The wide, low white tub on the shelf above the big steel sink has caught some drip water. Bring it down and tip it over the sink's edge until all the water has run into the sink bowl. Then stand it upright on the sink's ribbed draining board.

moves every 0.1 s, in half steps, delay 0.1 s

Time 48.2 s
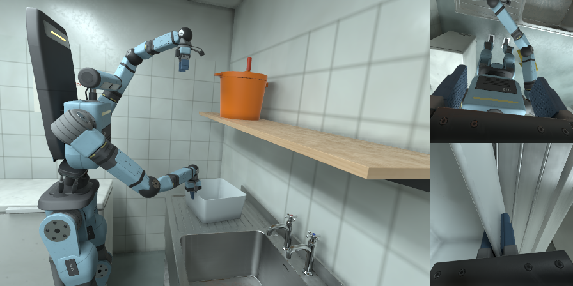C509 R481654623509600504411510456004e432606531 L456462598500600500525500403094e374442648

R500510500
R500498500501500497500
hold
R503500501
hold
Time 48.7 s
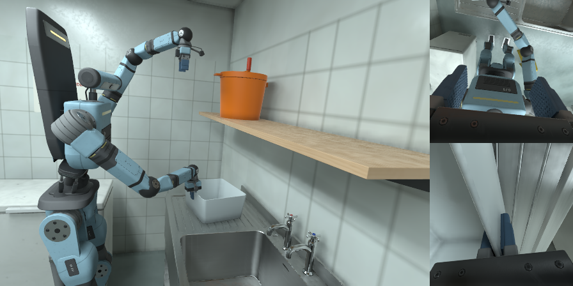C509 R481654623509600504411509456004e432606531 L457462598500600500525500403094e374442648

hold
hold
R500498500502500499524
R500500500501500502500
hold
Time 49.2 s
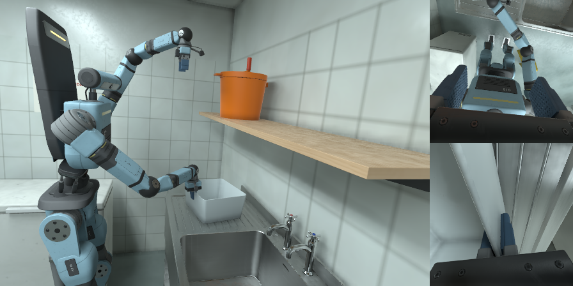C509 R481654623508600504411509456023e432606532 L457462598500600500525500403094e374442648

hold
R500500500501500497517
R500492500
R499476498501500502510
R496454497
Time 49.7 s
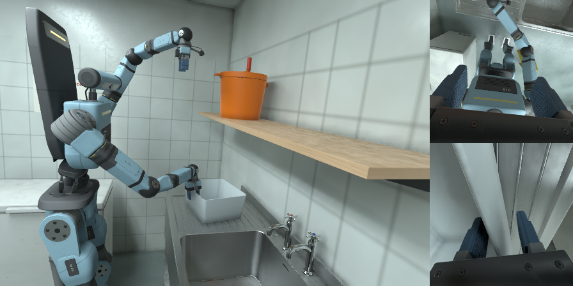C509 R481652623508600504411510456055e432606531 L456462598500600500525500403094e374442648

R494436496
R485424492
R472420487e512498479
R460424481
R451434475
